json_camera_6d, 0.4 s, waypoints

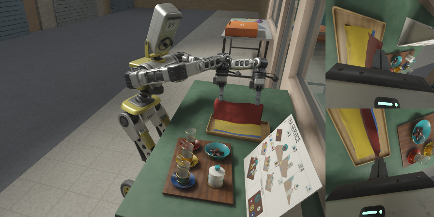R 314 -54 1374, -1 98 18, -29 17 -94, 2. L 492 -27 1327, -7 100 -2, -27 -4 -96, 2. Base. Camera 755, 0 -89 -45
{"right": {"position": [0.314, -0.054, 1.374], "rotation": [0.958, 0.058, -0.282, -0.288, 0.167, -0.943], "gripper": 0.002}, "left": {"position": [0.492, -0.027, 1.327], "rotation": [0.961, 0.058, -0.270, -0.268, -0.036, -0.963], "gripper": 0.002}, "base": [0.000, 0.000, 0.000]}

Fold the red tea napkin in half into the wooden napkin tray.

{"right": {"position": [0.312, -0.052, 1.371], "rotation": [0.957, 0.058, -0.283, -0.289, 0.167, -0.943], "gripper": 0.001}, "left": {"position": [0.492, -0.025, 1.323], "rotation": [0.961, 0.052, -0.272, -0.270, -0.042, -0.962], "gripper": 0.001}, "base": [0.000, 0.000, 0.000]}
